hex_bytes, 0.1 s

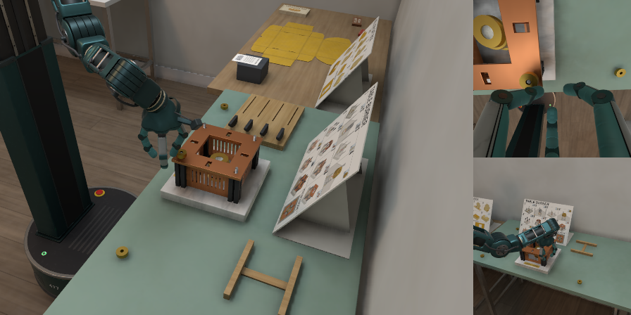R -146 623 784, 0 100 -1, -79 0 -62, 39, tips 0 -24 150, 25 15 152, -26 15 153. Base. Camera 768, 3 62 78, 100 -5 0

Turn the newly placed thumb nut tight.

7E579D800800800800B728007EC80E800800800800800800800800800
